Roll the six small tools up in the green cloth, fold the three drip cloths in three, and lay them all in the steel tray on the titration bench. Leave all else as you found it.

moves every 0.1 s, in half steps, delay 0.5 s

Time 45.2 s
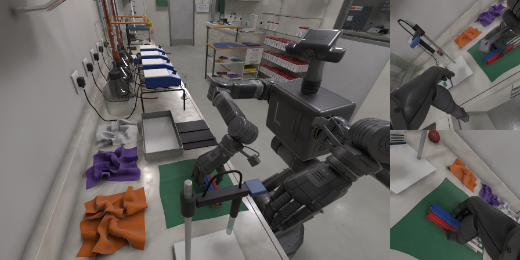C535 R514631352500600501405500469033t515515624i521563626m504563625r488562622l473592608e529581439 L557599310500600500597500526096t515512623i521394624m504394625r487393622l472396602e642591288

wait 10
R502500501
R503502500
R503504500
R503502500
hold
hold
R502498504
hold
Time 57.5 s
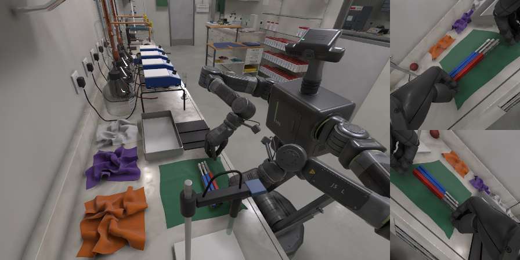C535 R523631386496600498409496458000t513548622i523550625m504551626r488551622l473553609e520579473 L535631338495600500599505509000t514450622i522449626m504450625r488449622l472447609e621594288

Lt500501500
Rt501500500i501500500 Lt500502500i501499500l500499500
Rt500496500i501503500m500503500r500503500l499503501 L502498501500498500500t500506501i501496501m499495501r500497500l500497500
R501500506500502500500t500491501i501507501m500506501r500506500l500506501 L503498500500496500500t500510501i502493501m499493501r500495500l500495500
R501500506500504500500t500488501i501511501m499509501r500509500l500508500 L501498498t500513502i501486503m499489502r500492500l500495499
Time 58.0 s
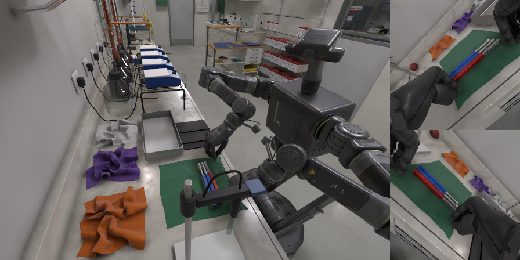C535 R523631386496600498409496458000t513545622i522551625m503551625r488551622l473553609e520579473 L535631338495600500599505509000t513454621i523450626m503450625r488449622l472447609e621594288

R499498504500504500500t501492501i500507501m501506500r500505500 L501496498498496499500t501507501i500491501m499495500r500495500l500495500
R499498504500504500500t501493501i499506500m501506500r500506500l500506500 L501496498t501507501i500488501m500492500r500495500l500493500
R500498507500504500500m501504500r500504500l500505500 L501498498500496500500t501503500i499492500m500497499l500495500
R500498507501504498500t501495500i499505499m500505499r500506500l500506500 L501498498501494498500t501505501i499492499m501494500r500495500l500493500
R498498506501506498500m500504499 L501498498t501502501m500499500r500497500l500498500
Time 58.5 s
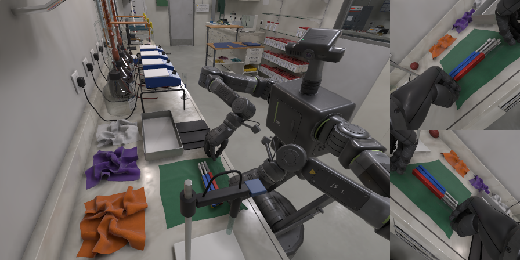C535 R523631387496600498409496459001t513539623i523555626m503555626r488555621l472557610e520579473 L535631337495600500599505511000t513461622i523448626m502445626r488445622l472444609e621594288

R499498504500506500500t500496500i499504500m500505500r500505500l500505500 L501498498500496500500t501505501i500493498m501495500r500494500l500495500
R499498504500504500500t500496500i499504500r500504500l500504500 L501498498500494500500t501502500i500496499m501498500r500497500l500498500
R501498506500504500500t501496501i499504500m501504500r500504500l500504500 L501498498t500505500i500494499m501495499r500494500l500494500
R500498507t501496501i499504500m501504500r500504500l500504500 L500498500498498499500t500502500i500498499m501498499r500497500l500497500
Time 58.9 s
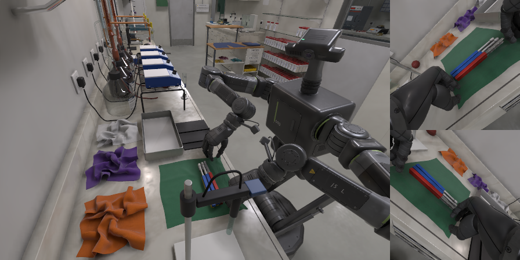C535 R523631387496600498408496461016t514531624i523562626m503562626r488561621l473564609e520579473 L535631336496600500599504513014t513468623i522441628m501437626r488440622l472437609e621594288

R499498504500502500500t501496501i500504500m500504500r500504500l500504500 L502498501498496499500t500506500i500495499m501495499r500494500l500494500
R499498504t500496500i500503500m500504500r500504500l500504500 L502498501t501503500i499497500m501497500r500496500
R500498503500502500500t500496500i500504500m500504500r500504500l500504500 Lt501506500i499494500m501495500r500494500l500494500
R500500503 L502498501
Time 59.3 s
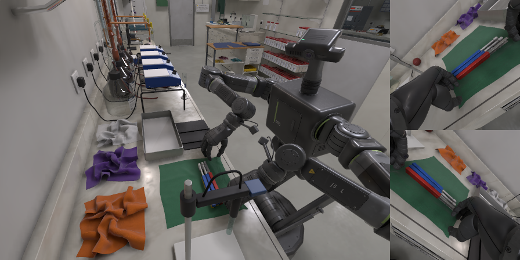C535 R522631388497600499406497465025t514527624i522567626m503567625r488567621l473569609e520579472 L535631336497600500598503517025t514473624i522434626m502433626r488434622l472432609e620594288

R503502502 L502502501
R503506502 L502506501
R500508503 L500508503
R500510503 L500508503
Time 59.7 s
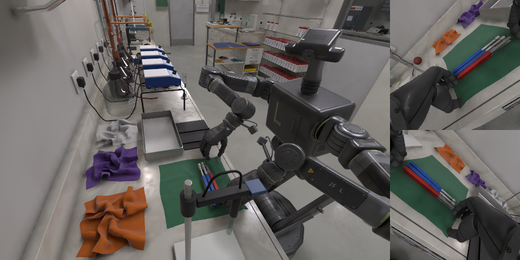C535 R522631389497600499406497467036t515521625i521572626m504572625r488573621l472575609e520578472 L535631335497600499598503519035t515478624i521429625m504428625r488428622l472426609e620594288

R500510503 L500508503
R503506502 L503506502
hold
hold
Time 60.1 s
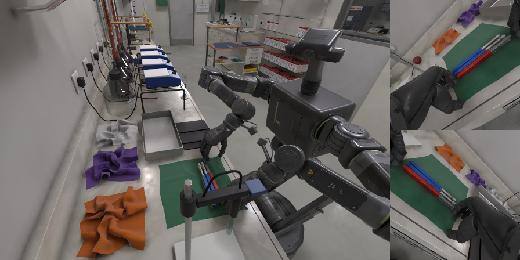C535 R522632389497600499406497467040t515519625i521575626m504575625r488575622l472577609e520579472 L535632335497600499598503519041t515481624i521425625m504425625r488424622l472423609e620594288

hold
R499502502500500497500t500501500i500498500m500498500r500499500l500499500 L499500502501500498500t500499500r500504500l500504500
R497502500501500496500t500502500i500496500m500497500r500497500l500497500 L497502500t500493500i500503500m500502500r500506500l500506500
R496502502t501505499i500497499m500499499r500494500l500494500 L497500500t500498500i500502500r500502500l500502500
